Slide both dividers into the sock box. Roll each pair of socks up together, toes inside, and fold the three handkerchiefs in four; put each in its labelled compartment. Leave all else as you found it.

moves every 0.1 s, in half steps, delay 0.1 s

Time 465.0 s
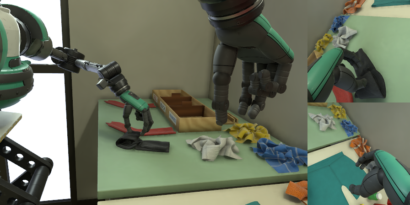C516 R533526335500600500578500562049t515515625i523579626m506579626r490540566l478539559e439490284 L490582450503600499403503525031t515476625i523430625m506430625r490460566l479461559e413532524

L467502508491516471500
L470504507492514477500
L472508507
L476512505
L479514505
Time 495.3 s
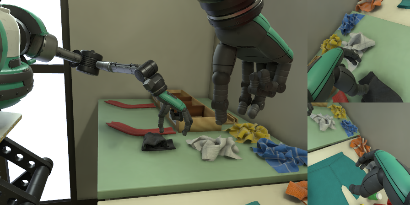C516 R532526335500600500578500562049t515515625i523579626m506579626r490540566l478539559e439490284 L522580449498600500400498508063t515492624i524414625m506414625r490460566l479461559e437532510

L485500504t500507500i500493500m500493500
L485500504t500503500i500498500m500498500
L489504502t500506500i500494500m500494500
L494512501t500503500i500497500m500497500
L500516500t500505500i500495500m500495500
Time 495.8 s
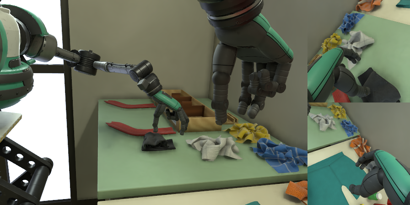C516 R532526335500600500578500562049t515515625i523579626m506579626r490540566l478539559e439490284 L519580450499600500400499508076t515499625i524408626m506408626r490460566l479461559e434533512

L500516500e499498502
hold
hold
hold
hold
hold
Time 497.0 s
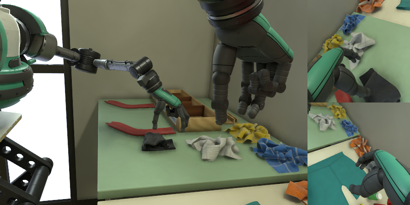C516 R532526335500600500578500562049t515515625i523579626m506579626r490540566l478539559e439490284 L519576450499600500400499508079t515499625i524406626m506405626r490460566l479461559e435531513

L473500500499494492500t500499499i500503500
L473500500499494492500t500494500m500504500r500500499l500500499
L473500500499494492500t501481500i499509500m500510499r500500497l500500498
L474500498502494491500t500499500i500503500m500504500r499500500l501500500
L474502498500494493500t500501500i500503500m500502501r500500501l500500501
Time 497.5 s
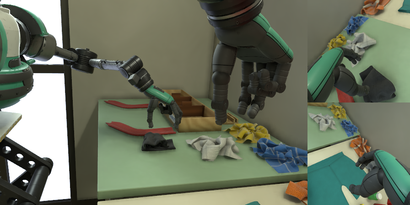C516 R532526335500600500578500562049t515515625i523579626m506579626r490540566l478539559e439490284 L513575450506600499400506504064t515491625i524411626m506413625r490460565l478461559e430531516

L474502498500494493500t500496499i500503500m500504500r500500501l501500500
L473502500500494493500t501485499i500507500m500509499r500500497l500500498
L473502500502494491500t500499500i500503500m500504500r500500501l500500501
L473500500500492490500t500499500i500501500m500502500r500500501l500500501
L473500500499492492500t499503500i500503500
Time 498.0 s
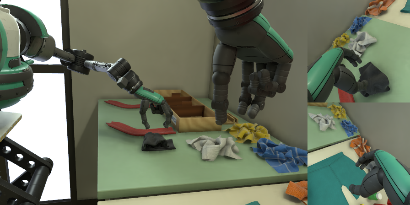C516 R532526335500600500578500562049t515515625i523579626m506579626r490540566l478539559e439490284 L507575449514599501401514498046t516481624i524418626m506422625r490460564l479461558e426533518

L474500498500494493500t500497500i500502500m500501500e487500508
L474502498500494493500t500492499i500504500m500504500r500500499l500500499e488498506
L478512499t500499500i500504500m500503500r500500501l501500500
L484522498t500495499i500504499m500503499r500499500
L487528498t501488498i500508499m500506499r500499498l500499498
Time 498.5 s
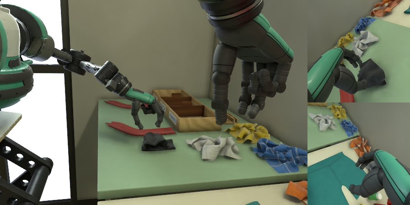C516 R532525335500600500578499562049t515515625i523579626m506579626r490540566l478539559e439490284 L501576449520598501402520493041t515479624i523422626m506424625r490460565l479461559e422534520

L488526499t500499500i500501500m500501500r500500501l499500500
L493518500t500495500i500504500m500503500r500500499l500500499
L497506500t499507501i500499500m500498501r500500501l500500501
hold
hold
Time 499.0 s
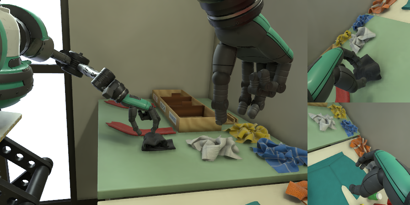C516 R532526335500600500578500562049t515515625i523579626m506579626r490540566l478539559e439490284 L499581449520598501402520493031t515474624i523428625m506428625r490459565l479461558e420536520

L500510500m500501500
L499520502m500499500
L497526500t500501500m500499500
L498524499t500502500i500499500
L500524500499500502500
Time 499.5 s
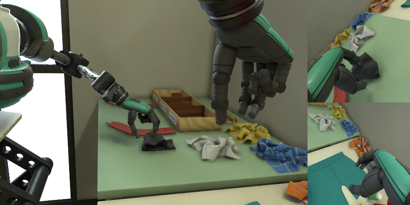C516 R532526335500600500578500562049t515515625i523579626m506579626r490540566l478539559e439490284 L498584449520598501402520493038t515480624i524427625m506426625r490459566l478461559e420537519

L500524500500500503500
L498520499
L498516499
L500514500
L500512500
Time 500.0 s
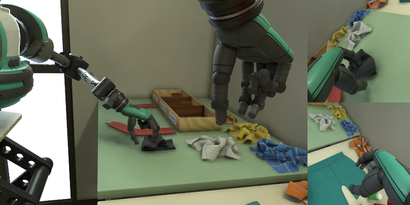C516 R532526335500600500578500562049t515515625i523579626m506579626r490540566l478539559e439490284 L498590449519598502402519493041t515481624i524426625m506425625r490459566l478461559e419539519

L500508500
hold
hold
Li500499501m500499501
hold
hold
Li501499500
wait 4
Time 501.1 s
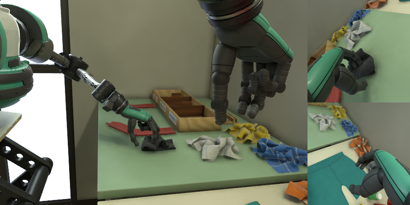C516 R532525335500600500578499562049t515515625i523579626m506579626r490540566l478539559e439490284 L498591449519598502402519493041t515481624i524425625m506425625r490459566l478461559e419539518

hold
hold
Li500500499
Lm500499500
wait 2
Lt500498500i500502500m500502500
L502502501t501496500i499501501
Lt501488498i499504500m500505499r500500498l501500499
L504502501t500497500i500504500m500503500r500500501l501500501
L504502501t500494499m500503500r500501500l501500500
L504502501t501486496i499508498m500508498r500500498l500500498
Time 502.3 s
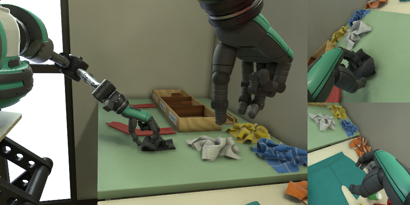C516 R532526335500600500578499562049t515515625i523579626m506579626r490540566l478539559e439490284 L499591449519598502402519493030t515473623i523428625m506428624r490459565l479461559e419539518

L504504501t500499501i500503501m500503501r500500501l500500501
L504502501i500502501m500502501r500500501l500500501
L504502501t499505503i501502501m500502502
L504504501t500497499m500501500
L506504502t501483495i499508498m500507498r500500498l500500498
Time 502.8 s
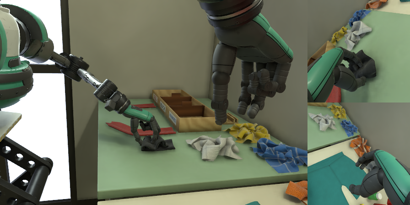C516 R532525335500600500578499562049t515515625i523579626m506579626r490540566l478539559e439490284 L500591449519598502402519493023t515472624i523434625m506434625r490460566l479461559e420539518

L504502501t503472490i498513496m499512496r500500497
L504502501t503472488i498514495m499513495r500500497l501500497
L504502501t503478489i498513495m499512495r500500497
Lt503478489i498515495m500512495r500500497l501499498
L504502501t503477488m500513495r500500497l500500498
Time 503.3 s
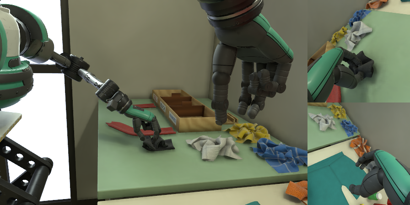C516 R532526335500600500578499562049t515515625i523579626m506579626r490540566l478539559e439490284 L502590449519598502402519493002t516457621i523439624m505440623r490460563l479461556e421539518

L504502501t503476487i498516494r500500497l500500498
L506502502t503474486i498517494m499514494l500500498
L506502502r500499497l500499498
L506502502m499514494l500499498
L506502502t504472485i498517493m499514493l500499498
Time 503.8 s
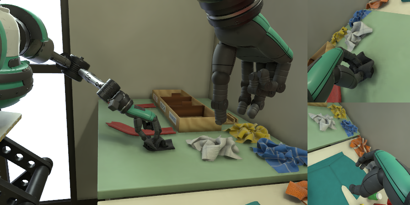C516 R532525335500600500578499562049t515515625i523579626m506579626r490540566l478539559e439490284 L503590449519598502402519493001t516458621i523441625m506442623r491460559l479460553e421539517

L504502501r499499499
Li497517493m500514493l500499499
Lm501514493r499499499
Lr500498499
Li496518493
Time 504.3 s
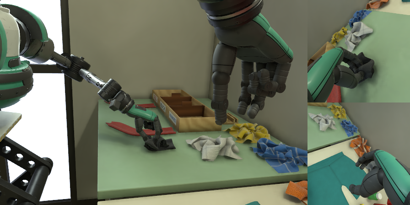C516 R532525335500600500578499562049t515515625i523579626m506579626r490540566l478539559e439490284 L503590449519598502402519493000t517458622i524441625m506444623r490458556l478458551e422539517

Lt503471485
hold
Lm498514493
Lt503470484i498519492m498515493
hold
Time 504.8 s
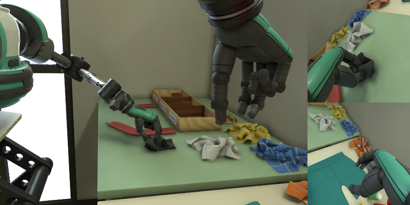C516 R532525335500600500578499562049t515515625i523579626m506579626r490540566l478539559e439490284 L503590449519598501402519493000t517457622i523441625m504444623r490457556l478458551e421539517

hold
hold
hold
L504496501498500509500i494519492
L509492502497500518500
L514488501499500522500i495520492
